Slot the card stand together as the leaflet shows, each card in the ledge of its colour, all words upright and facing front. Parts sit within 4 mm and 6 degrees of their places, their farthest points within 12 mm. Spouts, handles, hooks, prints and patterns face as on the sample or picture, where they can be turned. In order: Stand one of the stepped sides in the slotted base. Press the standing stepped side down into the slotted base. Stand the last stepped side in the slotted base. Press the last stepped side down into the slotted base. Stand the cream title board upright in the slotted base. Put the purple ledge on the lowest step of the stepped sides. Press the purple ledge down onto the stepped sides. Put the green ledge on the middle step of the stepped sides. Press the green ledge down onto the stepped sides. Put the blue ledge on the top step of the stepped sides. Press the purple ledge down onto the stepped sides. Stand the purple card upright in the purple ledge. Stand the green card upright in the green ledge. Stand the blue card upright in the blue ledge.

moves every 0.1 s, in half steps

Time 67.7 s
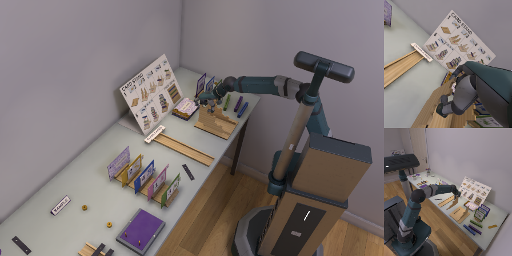C544 R529781574499600497415500553027t516519607i517576608m506545563e630707520

B553502524
B546501520
B539501516
R502498500 B532501513
B524501510
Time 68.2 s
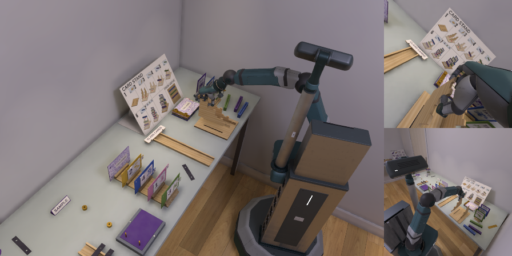C544 R529781586499600497412500547027t516519607i517576608m506545563e634707539

B515500505
hold
Rt502515495i501485495m500500499
hold
R500500500
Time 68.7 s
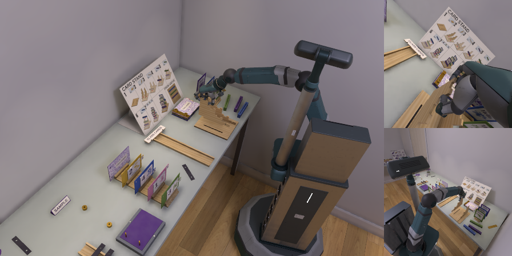C544 R530780588499600497411500546027t517519607i516576607m506545563e635707543

hold
hold
hold
hold
R506518503500502500500
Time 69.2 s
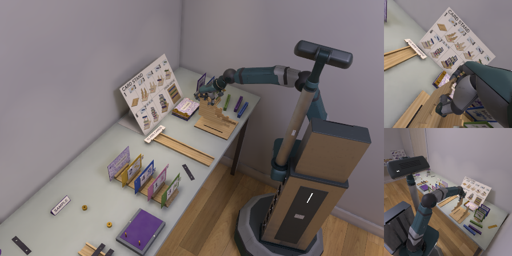C544 R529781588499600497411500546027t518519607i516576607m506545562e635707543

R509534506498504500500
R509542506
R506536503
R504532501
R502526500
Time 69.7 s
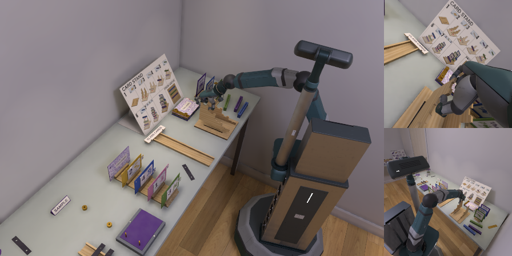C544 R531789589499600496412501548027t518519607i516576607m506545562e634708544

R500516500
hold
hold
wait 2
R501508496502496500500t499515495
R501518492504494499500
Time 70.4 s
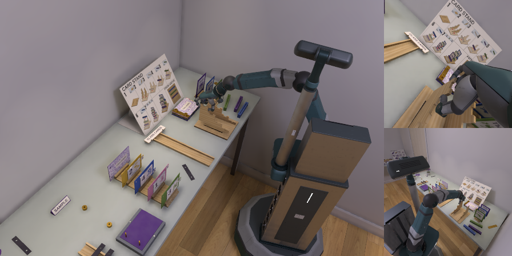C544 R531792589499600497412501547027t517519607i516576607m506545562e633708544

R499518494502494498500
R498508498
R500504500
R500504500
R500506500
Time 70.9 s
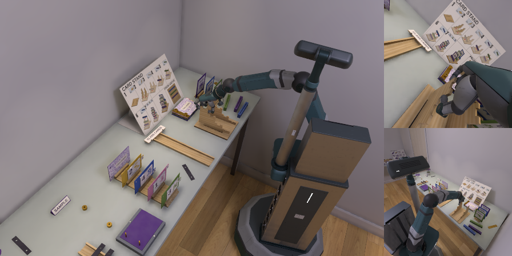C544 R531795588500600498411501545027t516519607i516576608m506545562e632709544

R500506500
R502506498
R502508500
hold
R500508500
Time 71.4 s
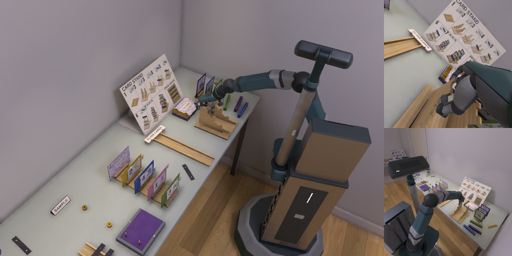C544 R531796588500600498411500545027t516519607i516577608m506545562e632709544

hold
hold
hold
R502500500
R502492498
R500484500
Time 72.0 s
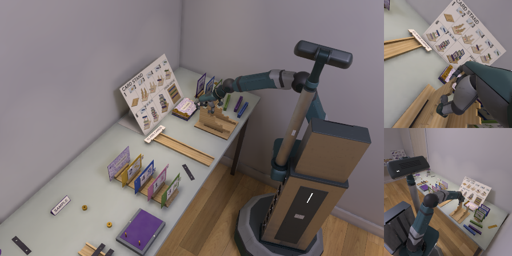C544 R531795588500600498411501545027t516519607i516577608m506545562e632709544

R500476500
R500480500
R500486500
R500492500
hold
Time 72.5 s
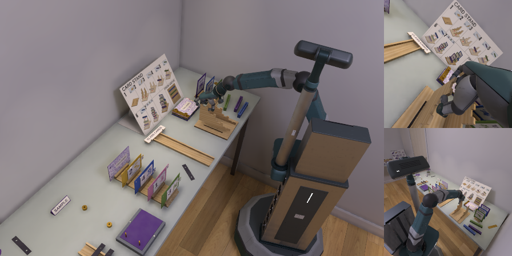C544 R531791588500600498411501545027t516519607i516577608m506545562e633708544

hold
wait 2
R502508500500502500500
R502514500498502502500
R500518500498504502500
R500514500498504502500
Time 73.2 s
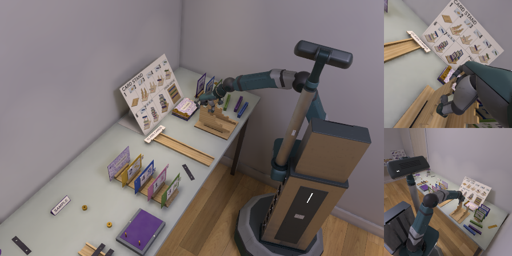C544 R531794588499600497412500547027t516519607i516577608m506545562e633708544

R500510500
R500506500
R500504500
R500506500
R502506500
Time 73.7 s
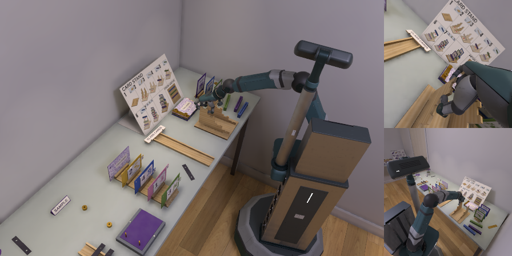C544 R531796588499600497412500547027t516519607i516577608m506545562e632709544

R502506500
R500506500
R500506500
R500506498
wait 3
R500500500
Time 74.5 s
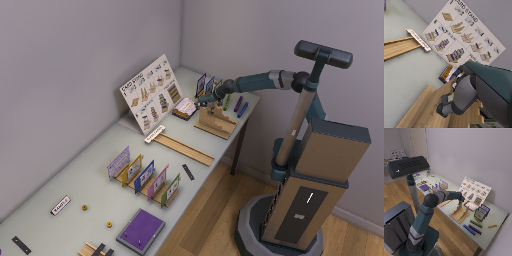C544 R531796588499600497412500547026t516520607i516577608m506545562e632709545

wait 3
Rt500509498i501490498
Rt500501500i500498500
Rt499498500i500502500
Rt500497502i499504503
hold
hold
Ri500499500
Ri500499499
hold
hold
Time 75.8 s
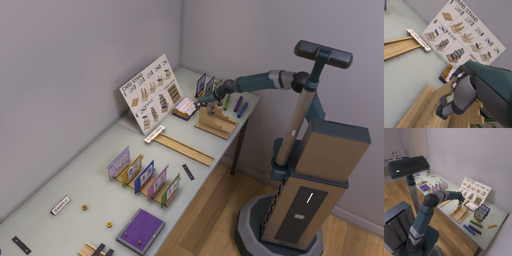C544 R531796588499600497412501547032t516516609i515580610m506545562e632709545

R502482500
R502464500
R502452502t500499500m500499502
R502450502m500499503
R502452502
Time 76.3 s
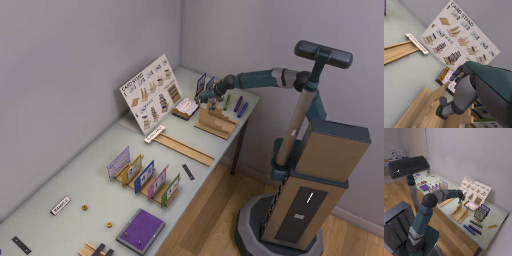C544 R531788588499600497412501547032t516515609i515580610m506544564e634707543

R500456500m500499505
R500470500t500499500m500500506
Rm500500506
Rm500500505
hold
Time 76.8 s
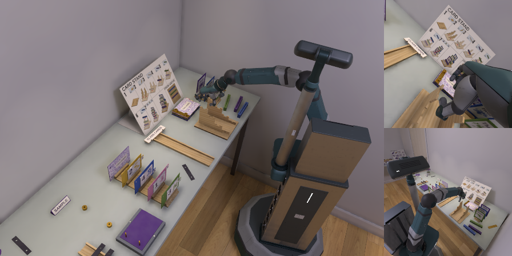C544 R531782588499600497412500547032t516514609i515580610m506544572e636706543

R507498497t500497504i500504507m500500502
R533488484500498500500t500493512i500508515
R565476467502496498500t499491514
R585468456504494499500t499493510
R585470454504494499500t501497504i500502502
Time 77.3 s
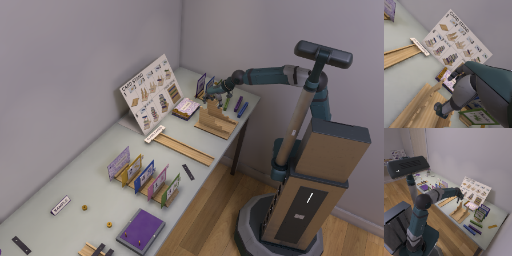C544 R542778583499600498411500545046t515505623i515589625m506544574e646701538

R579484457502494498500
R567496463t501499500
R543500477500498498500
Rt499499500
hold
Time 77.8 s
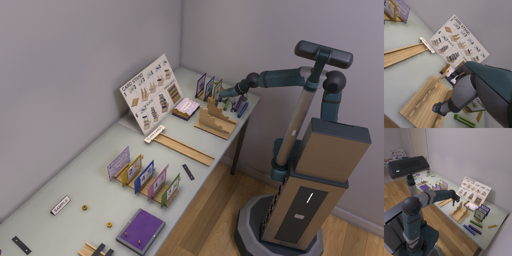C544 R555776576499600500410499543049t516504624i515591625m506544574e660697531

hold
R500500500
hold
hold
R500530500
R502560500
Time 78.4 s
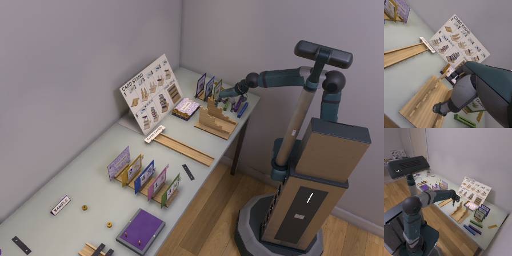C544 R555778576500600500410500543049t515504624i515591625m506544574e659697532

R502568500
R502556500
R502544500
R500536502
R500528500500498498500
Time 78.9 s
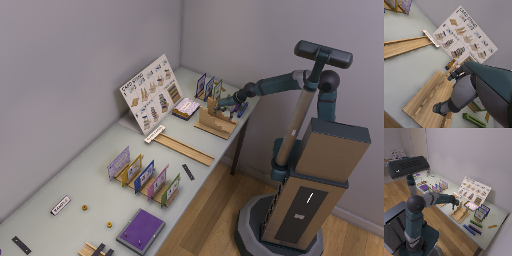C544 R555791576500600500410500543049t515504624i515591625m506544574e654698534

R500522500
R500516500500500500500
R500512500
R502510500
R504512501i500499500
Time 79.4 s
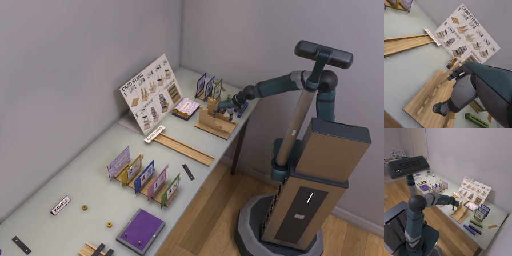C544 R555795576500600500409500542049t515504624i515591625m506544574e652699535

R504516501
R504518501
R504520501
R504522501i501496501
R504526501
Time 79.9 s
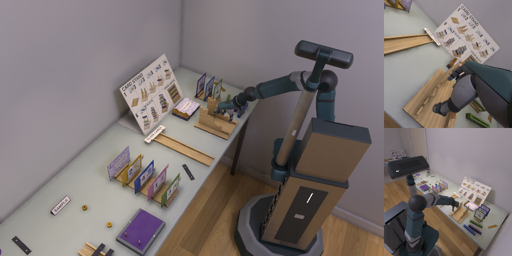C544 R556797576498600501409498542049t515504624i515591625m506544574e652699535

R504530501
hold
R502530502
Ri502497501
hold
hold
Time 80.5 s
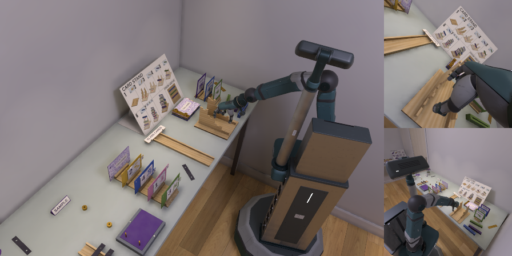C544 R556797576495600502410495542048t515504624i515590625m506544574e652699535

R504522501
R502514500
R502506502i501497501
R502498502
R502482500
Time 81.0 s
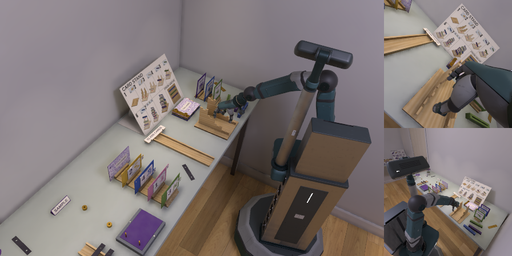C544 R556796576499600501409499543048t515503624i516590626m506544574e653699535

R502464500
R500450500i500500499
R500450500i499502499
R500460500
R502474500
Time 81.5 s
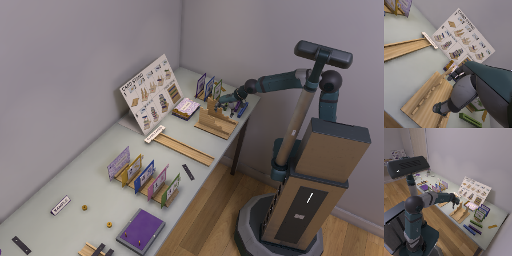C544 R556785576500600500409500542048t515503624i515590625m506544574e657698533

R500486500
hold
R500500500
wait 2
B499500496
B497500485
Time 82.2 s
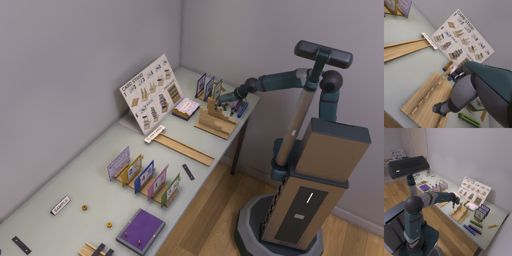C544 R556784576501600500410501543048t515503624i515590625m506544574e657698532

B493500469
R502500502 B489500452
B485501439
B483501429
R502500500 B483501425
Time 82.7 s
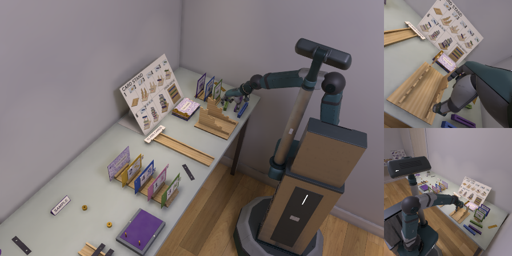C544 R567784589501600500418501557048t515503624i515590625m506544574e659698529

B483501425
B484501428
B485501436
B488501448
R500500500 B491500464
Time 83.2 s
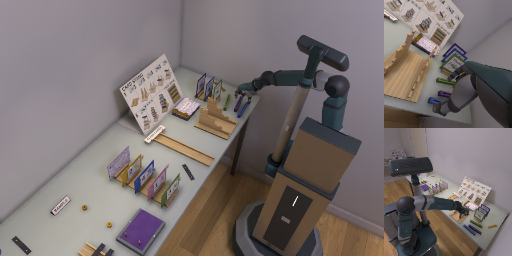C544 R585784603501600500433501574048t515503624i515590625m506544574e661698523

B495500481
R498500500 B495500494
B488500500
B475500501
B461500501
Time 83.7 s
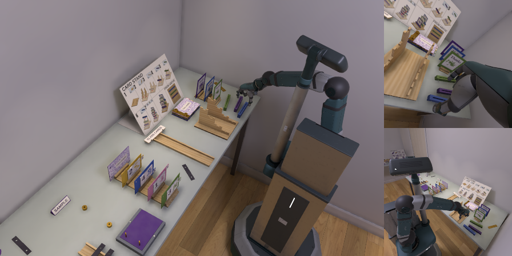C544 R587785603500600500437501577048t515503624i515590625m506544574e658698519

B450500500
B442500500
B437500499
B433500499
B432500499
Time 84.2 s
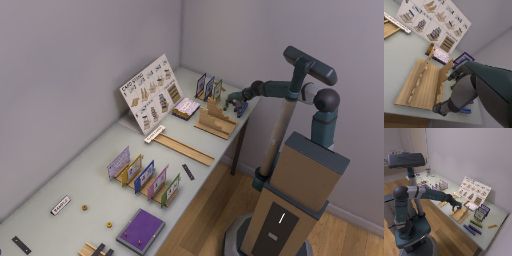C544 R567784579501600500436501577048t515503624i515590625m506544574e639698496

B434500500
B439500500
B446500500
B455500500
B467500500
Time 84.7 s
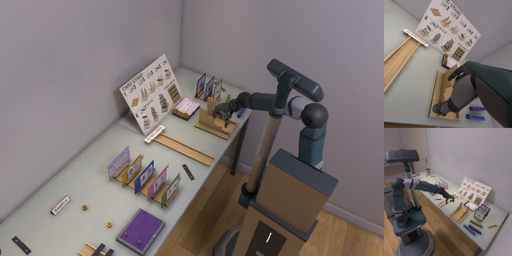C544 R548784556501600500437501577048t515503624i515590625m506544574e621698473

B480500500
hold
hold
hold
hold
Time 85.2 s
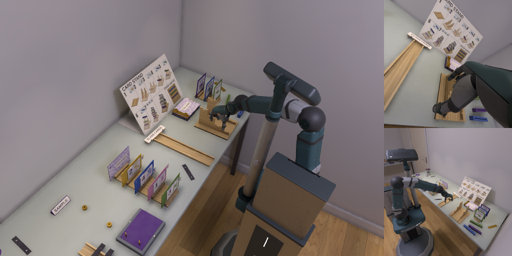C544 R545784553501600500437501577048t515503624i515590625m506544574e617698469

hold
hold
R461512503500494500500i500499499
R422524506500488500500t500506495i500491487
R399532510500486500500t501511487i501488483
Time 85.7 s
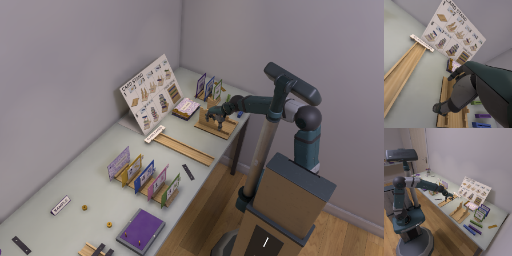C544 R538787553501600500433501575044t516505623i515586622m506544574e613699473

R401530509500486500500t500511483i501491485
R401528507500488502500t500505489i500498494
R399530507502488502500t500503494i500499499
R397530506502488502500t500502499i501497499
R399530507502490502500t500501499i500499500
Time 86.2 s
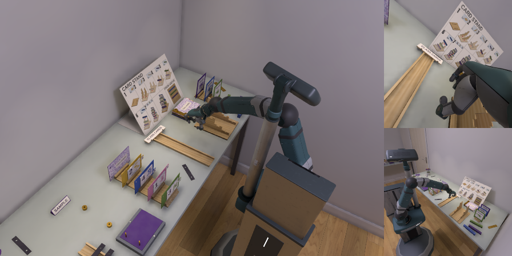C544 R512794555501600500425501567028t516517607i516576608m506544574e597707485

R399530507500490502500
R399530507500490502500t500500499
R401528507502490502500i500501500
R403528507502492502500
R410526506500492502500
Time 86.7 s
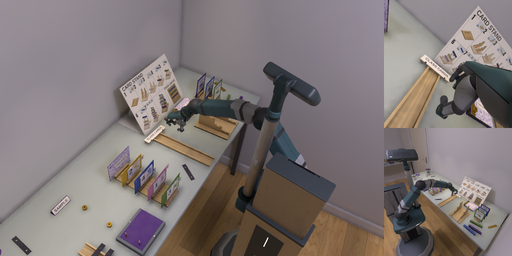C544 R487802558500600500420500560028t516517607i516576608m506544574e580722493

R420524506500494502500
R434520505502494502500
R449516503
R471508501
R490502500
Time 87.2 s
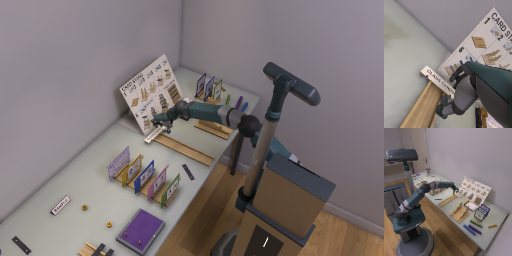C544 R472807559500600500418500557028t516517607i516577608m506544574e569735497

hold
R500500500500500500500
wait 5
R500498500
hold
hold
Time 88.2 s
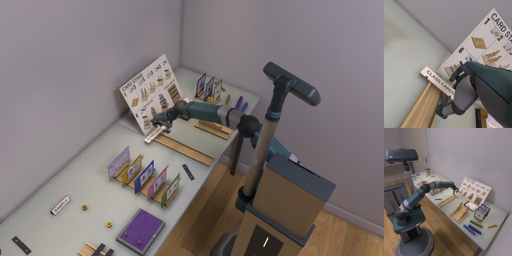C544 R472807559500600500418500557028t516517607i516577608m506544574e569735497

hold
R484516509
R466534518
R464544522
R473540516
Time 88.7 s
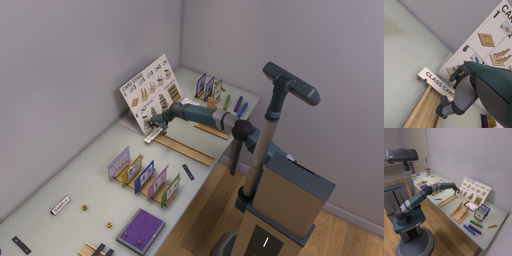C544 R466813562500600500418500557028t516517607i516577608m506544574e565745499

R484532509
R491532505
R498528502
R500524500
hold
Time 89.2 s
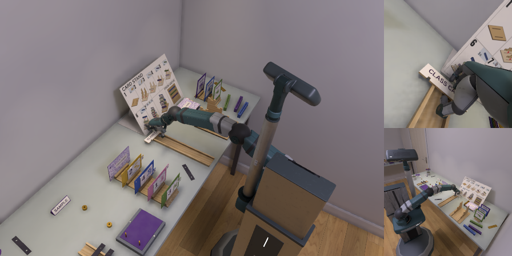C544 R465820563500600500418500557028t516517607i516577608m506544574e562751501

R500506500
hold
hold
Rt501505500i501495500
hold
Ri500495500
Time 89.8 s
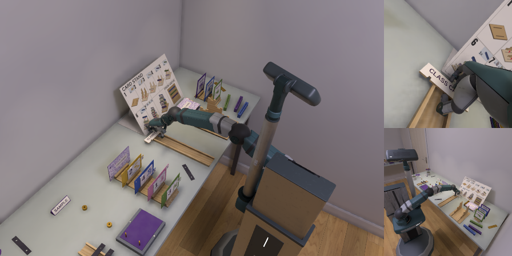C544 R464821563500600500418500557022t517521607i517572608m506544574e562752501

Rt500502500i500495500
Ri501495500
Rt500501500i501495500
Rt499499499i500499499
Rt500502499i500497498m500500498
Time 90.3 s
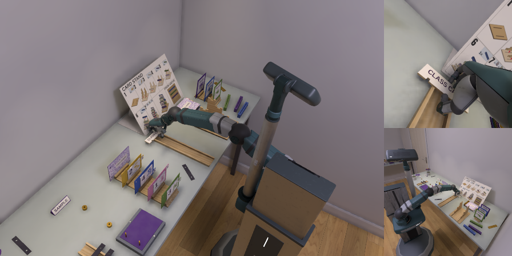C544 R464821563500600500418500557019t516522606i517568608m506544574e562752501

Rt500505498i500495497m500500497
Ri501495498m500500497
Rt501507498i501492498m500500497
Rm500500497
Rm500500497
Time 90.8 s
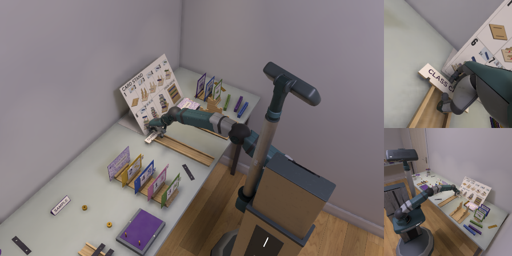C544 R464821563500600500418500557017t517524606i517568608m506544569e562752501

Rm500500497
Rm500500497
hold
R500496500m500500497
R500490500
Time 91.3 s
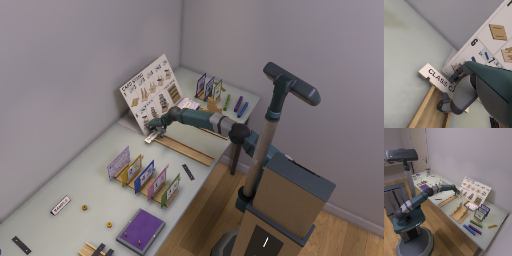C544 R464820563500600500418500557017t517524607i517568608m506544565e562752501

R500480500
R500472500m500501499
R500464500
R500460498
R500466498
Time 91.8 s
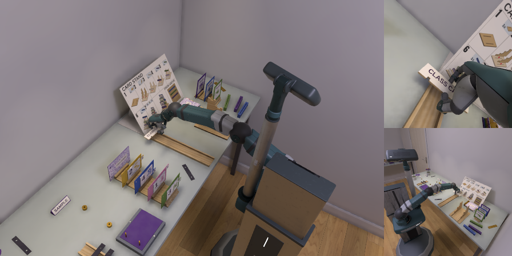C544 R464813563500600500418500557017t518524607i517568608m506545563e563749500

R500478500
hold
hold
hold
R533498506503504507500
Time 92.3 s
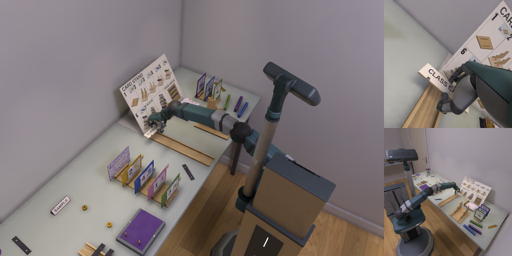C544 R465811563499600500418500557017t518524607i517568608m506545563e563749500

R567500512508508512500
R593496516511510516500
R596500517513510517500
R596502517514510515500
R598502517514510515500
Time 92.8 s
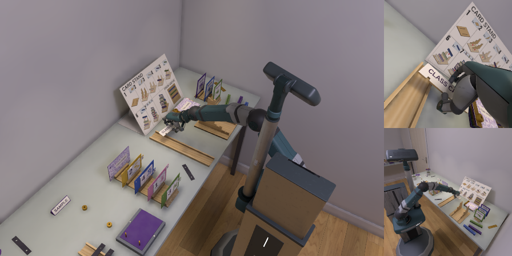C544 R484810568487599510424483562017t518524607i517568608m506545563e578726497

R571502515510508510500
R533502506
hold
hold
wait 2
R500496500
